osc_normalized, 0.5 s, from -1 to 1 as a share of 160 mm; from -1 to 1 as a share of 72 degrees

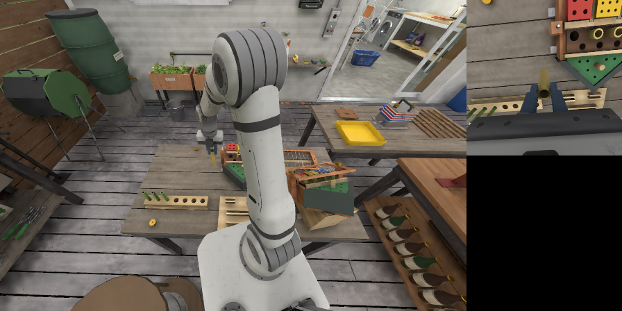R 512 75 219, 0 0 -100, -32 -95 0, 21. Base. Head -17 50. Camera -2 127 789, 62 -19 -76, -29 -96 0

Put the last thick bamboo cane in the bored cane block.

[0.253, -0.562, 0.012, 0.000, 0.000, 0.000, 0.73, 0.000, 0.000, 0.000, 0.000, 0.000]
